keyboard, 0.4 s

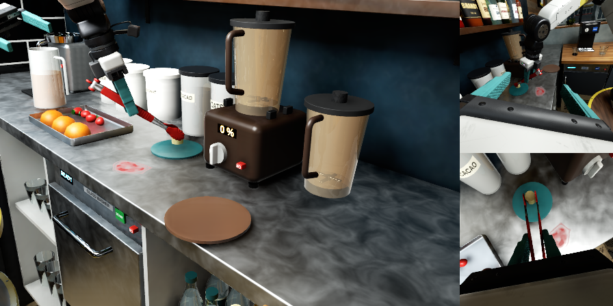R -237 281 981, 30 94 14, 43 0 -90, 28. L -502 123 1056, 86 24 -44, -50 32 -80, 110. Camera 1343, 1 37 93, 100 -4 0

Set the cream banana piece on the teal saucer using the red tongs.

R> f12 x6
